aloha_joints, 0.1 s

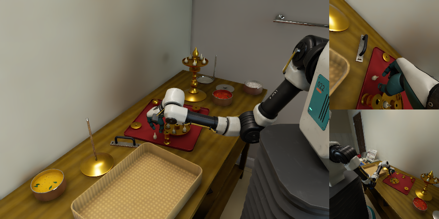R joints 16 12 92 -15 -80 32, 497 -384 56, -8 -11 -99, 81 -58 0, 12, tips 15 28 125, 15 66 126, 6 43 75, -10 40 66, -21 39 59. Torso joints 362. Base. Camera 423 505 728, 4 -84 -54, -100 -3 -2
[0.282, 0.213, 1.611, -0.256, -1.397, 0.556, 0.12, 0.015, 0.028, 0.125, 0.015, 0.066, 0.126, 0.006, 0.043, 0.075, -0.010, 0.040, 0.066, -0.021, 0.039, 0.059, 0.362, 0.000, 0.000, 0.000]

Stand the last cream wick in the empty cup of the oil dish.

[0.285, 0.206, 1.594, -0.262, -1.383, 0.559, 0.13, 0.015, 0.028, 0.125, 0.015, 0.066, 0.126, 0.006, 0.044, 0.074, -0.010, 0.041, 0.065, -0.021, 0.039, 0.059, 0.362, 0.000, 0.000, 0.000]
